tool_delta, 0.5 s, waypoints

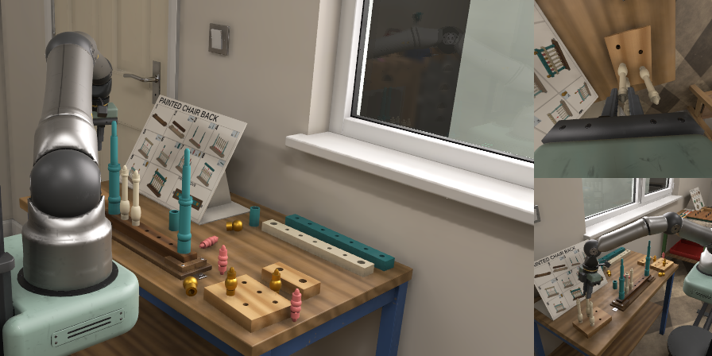R -448 495 1720, -10 98 18, -87 0 -50, 17. Base. Camera 657, 2 31 95, 100 -7 0

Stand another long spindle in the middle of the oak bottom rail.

R529485438497501483483 B500500500
